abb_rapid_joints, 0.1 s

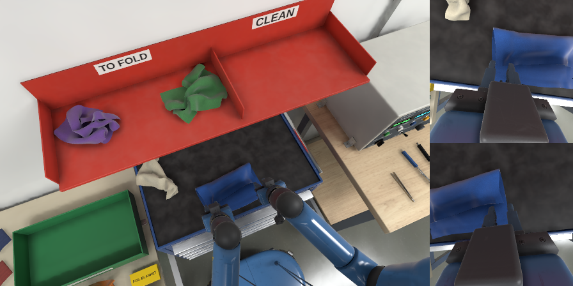R joints -27 -12 119 -15 -76 25, 450 -90 55, 57 0 -82, 3 -100 2, 26. L joints -25 -15 122 -15 -76 24, 437 111 56, 56 1 -83, 0 -100 -1, 26. Torso joints 841. Base. Camera 238 157 991, 42 -14 -90, -37 -93 -2
T_ROB_R: MoveAbsJ [-27.2,-12.4,119.2,-15.3,-75.7,24.8], vmax, fine, tool0;
T_ROB_R: g_MoveTo 25.8;
T_ROB_L: MoveAbsJ [-24.8,-15.4,122.0,-14.7,-75.5,24.3], vmax, fine, tool0;
T_ROB_L: g_MoveTo 26.4;
Set_torso [840.9];
Set_base [0.0,0.0,0.0];

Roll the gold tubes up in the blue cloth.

T_ROB_R: MoveAbsJ [-26.6,-12.1,118.9,-13.3,-77.8,23.6], vmax, fine, tool0;
T_ROB_L: MoveAbsJ [-25.4,-14.8,121.3,-14.4,-78.1,26.2], vmax, fine, tool0;
